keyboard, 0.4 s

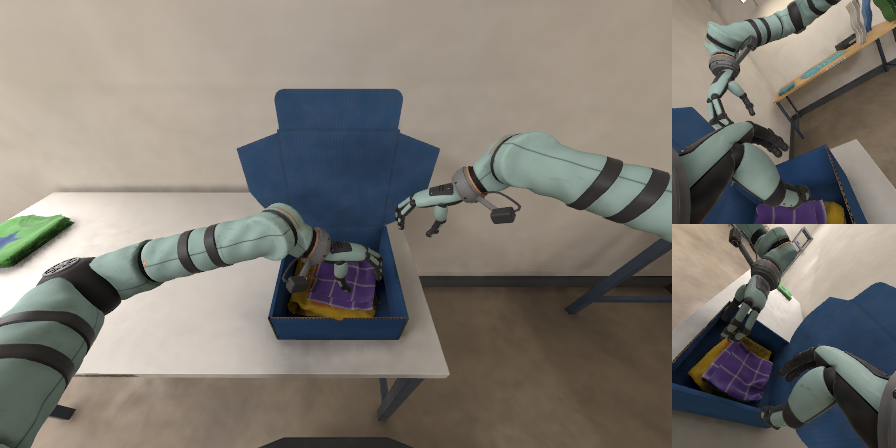R 171 325 349, -5 100 3, -91 -6 40, 45, tips 13 13 104, 18 69 106, 3 72 105. L 52 385 259, 32 94 -12, -90 26 -34, 51, tips 13 -9 104, 17 -72 106, 4 -73 105. Base. Head 0 35. Camera 584, 0 67 75, 100 0 0

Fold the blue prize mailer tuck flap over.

R> a2 r54 w13 i1 e9 j2 z3 thumb 0 -5 0 middle 0 -2 0 L> a66 r19 w28 k6 q11 l10 middle 0 1 0
